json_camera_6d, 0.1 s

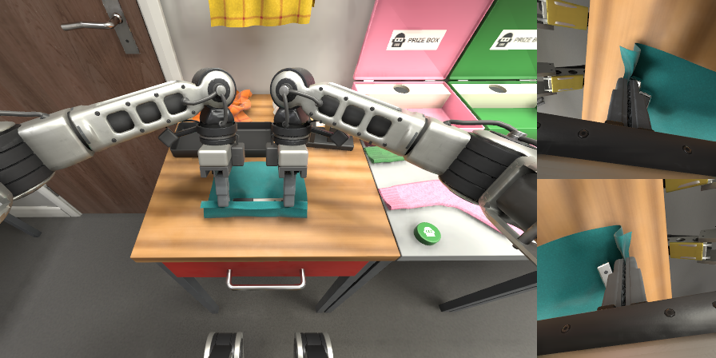R 41 40 477, 0 90 44, 0 44 -90, 2. L -90 40 477, 0 90 43, 0 -43 90, 2. Base. Head 0 52. Camera 1248, 0 -62 -79
{"right": {"position": [0.041, 0.040, 0.477], "rotation": [1.000, -0.002, -0.003, -0.001, 0.437, -0.899], "gripper": 0.002}, "left": {"position": [-0.090, 0.040, 0.477], "rotation": [-1.000, -0.001, -0.005, -0.004, -0.432, 0.902], "gripper": 0.002}, "base": [0.000, 0.000, 0.000], "head": [0.000, 0.908]}

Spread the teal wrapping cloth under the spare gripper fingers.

{"right": {"position": [0.041, 0.036, 0.486], "rotation": [1.000, -0.002, -0.002, -0.001, 0.373, -0.928], "gripper": 0.002}, "left": {"position": [-0.090, 0.036, 0.486], "rotation": [-1.000, -0.001, -0.005, -0.004, -0.368, 0.930], "gripper": 0.000}, "base": [0.000, 0.000, 0.000], "head": [0.000, 0.908]}
